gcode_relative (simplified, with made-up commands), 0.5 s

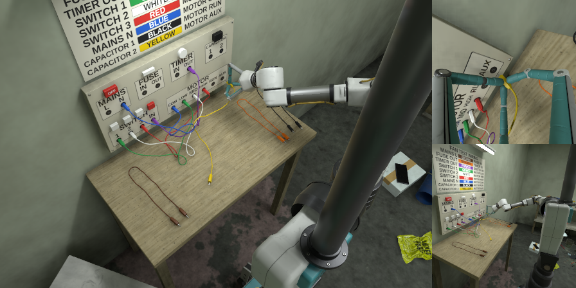R 715 -430 92, 77 -1 -64, -64 1 -77, 8, tips 0 -7 166, 12 6 167, -10 5 167. Base. Camera -17 295 1036, 44 -41 -80, -66 -75 1

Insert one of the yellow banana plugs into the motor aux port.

G91 G1 X15.9 Y1.9 Z-1.8 A0.0 B0.0 C1.5 S0.0
